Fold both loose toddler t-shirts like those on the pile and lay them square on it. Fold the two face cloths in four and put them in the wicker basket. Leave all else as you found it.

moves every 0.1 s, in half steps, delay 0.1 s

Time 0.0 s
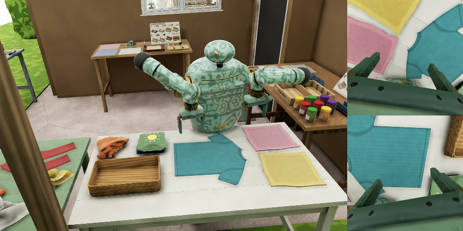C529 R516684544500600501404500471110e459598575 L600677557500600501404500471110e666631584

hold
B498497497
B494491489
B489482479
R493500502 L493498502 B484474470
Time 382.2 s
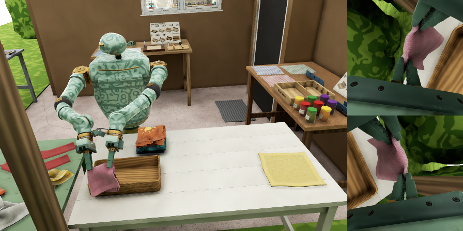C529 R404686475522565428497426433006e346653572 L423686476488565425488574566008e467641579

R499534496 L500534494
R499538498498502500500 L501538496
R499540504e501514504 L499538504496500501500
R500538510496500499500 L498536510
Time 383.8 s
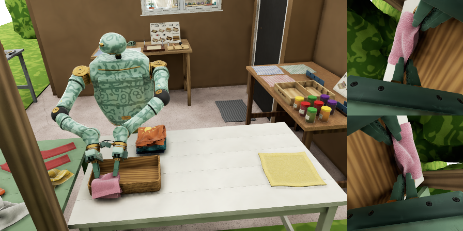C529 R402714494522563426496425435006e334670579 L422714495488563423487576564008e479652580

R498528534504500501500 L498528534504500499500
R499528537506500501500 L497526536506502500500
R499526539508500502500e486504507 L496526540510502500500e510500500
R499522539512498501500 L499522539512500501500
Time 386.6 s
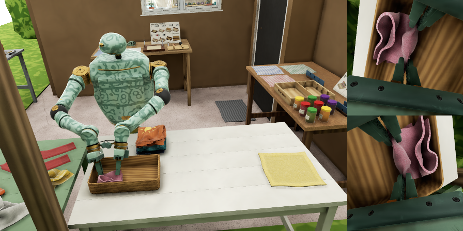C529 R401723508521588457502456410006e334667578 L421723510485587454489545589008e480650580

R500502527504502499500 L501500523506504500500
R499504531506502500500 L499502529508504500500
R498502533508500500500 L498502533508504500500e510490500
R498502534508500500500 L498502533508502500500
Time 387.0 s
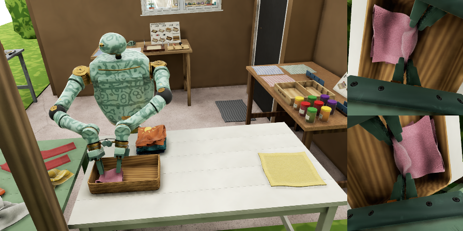C529 R401724514521589460501459409006e332667579 L421724515483589458491541591008e482650580

R498502534508500500500 L498502534508502500500
R498504533508500500500 L498504534510502500500
R500502527508500502500 L498502526508500500500
R500502518506498501500 L498500518
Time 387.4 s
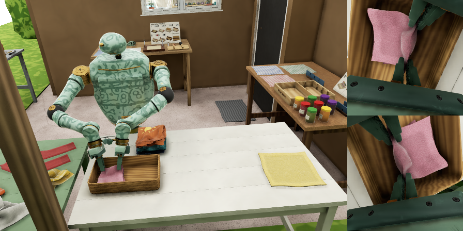C529 R400725521521591465501464407006e329667580 L420725522483592464492535593008e485648581

R500500510 L500500510504500501500
hold
hold
hold
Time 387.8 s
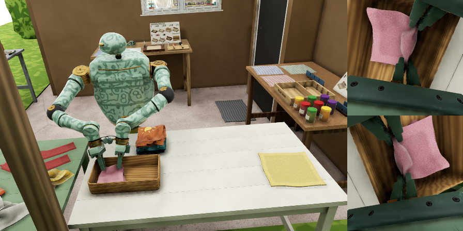C529 R400725523520592467502466406006e328667580 L420725523482592466492533594008e485648581

R500490498494502499500 L500490500492500498500
R501482496488502499500 L500482498486500499500
R500476498484502500500 L500476498482500500500
R500474498478502499500 L500474500478498499500
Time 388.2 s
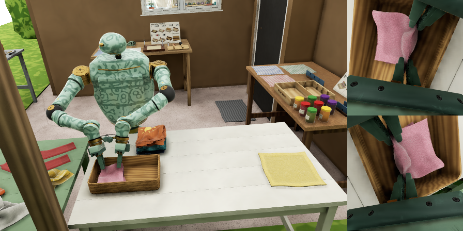C529 R400722522521590461500460408006e327667580 L420722523483590459492540591008e486647581

R500474500476502498500 L500474500474498498500
R500476502476502498500 L500476502474498498500
R500480502473504500500 L499480504475498500500
R500482502475504500500 L499482504475498500500e508500502
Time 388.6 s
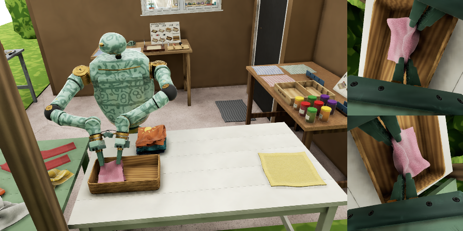C529 R400717522521581445498445417006e323668582 L420717523485581443491556582008e489645581

R499486504480502499500 L499488504480498499500e504502501
R499492504486500499500 L500492502486498499500e502504500
R500496502 L500496502
R502498500498500500500 L500498502498500501500
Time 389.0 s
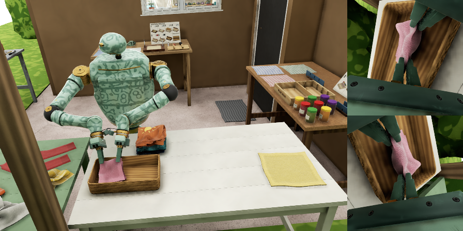C529 R400715522521573435497434425005e321670584 L420715523486573433491566574007e490645581

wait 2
L500498500
hold
R500500502
hold
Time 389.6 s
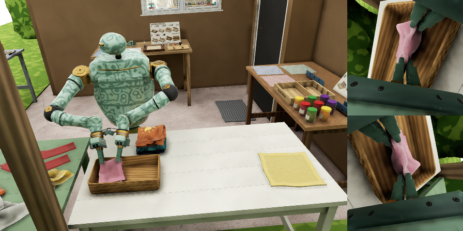C529 R400715522521573435497434425005e321670584 L420715523486573433490567574007e491645581

R500500502 L500498502498500500500
hold
hold
hold
R500500500498500500509
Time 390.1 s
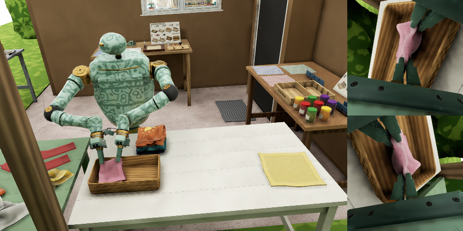C529 R400715523521573435497434425005e321671584 L420715524486572432490567574007e491645581

hold
R500498502500500500509
hold
hold
